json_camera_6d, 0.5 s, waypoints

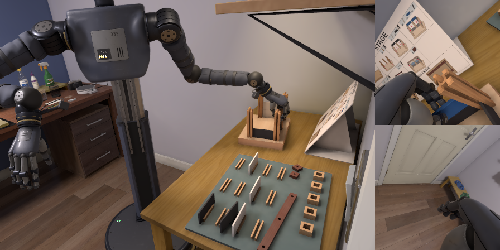R -430 140 770, 9 90 42, 12 41 -90, 96, tips 15 -12 123, 21 106 124, 4 106 125, -13 107 122, -28 104 102. L 442 -37 1261, 21 81 54, -90 -5 43, 9, tips 14 -34 125, 23 -58 126, 6 -59 126, -10 -41 59, -22 -41 54. Base. Camera 664, -9 -90 -42
{"right": {"position": [-0.430, 0.140, 0.770], "rotation": [0.989, -0.129, 0.074, 0.121, 0.409, -0.904], "gripper": 0.096, "thumb": [0.015, -0.012, 0.123], "index": [0.021, 0.106, 0.124], "middle": [0.004, 0.106, 0.125], "ring": [-0.013, 0.107, 0.122], "little": [-0.028, 0.104, 0.102]}, "left": {"position": [0.442, -0.037, 1.261], "rotation": [-0.374, 0.578, -0.725, -0.904, -0.052, 0.425], "gripper": 0.009, "thumb": [0.014, -0.034, 0.125], "index": [0.023, -0.058, 0.126], "middle": [0.006, -0.059, 0.126], "ring": [-0.010, -0.041, 0.059], "little": [-0.022, -0.041, 0.054]}, "base": [0.000, 0.000, 0.000]}

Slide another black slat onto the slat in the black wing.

{"right": {"position": [-0.430, 0.140, 0.770], "rotation": [0.989, -0.129, 0.074, 0.121, 0.409, -0.904], "gripper": 0.096, "thumb": [0.015, -0.012, 0.123], "index": [0.021, 0.106, 0.124], "middle": [0.004, 0.106, 0.125], "ring": [-0.013, 0.107, 0.122], "little": [-0.028, 0.104, 0.102]}, "left": {"position": [0.431, -0.121, 1.218], "rotation": [-0.375, 0.579, -0.725, -0.904, -0.052, 0.425], "gripper": 0.026, "thumb": [0.014, -0.026, 0.125], "index": [0.023, -0.067, 0.126], "middle": [0.006, -0.067, 0.126], "ring": [-0.010, -0.041, 0.064], "little": [-0.021, -0.039, 0.058]}, "base": [0.000, 0.000, 0.000]}
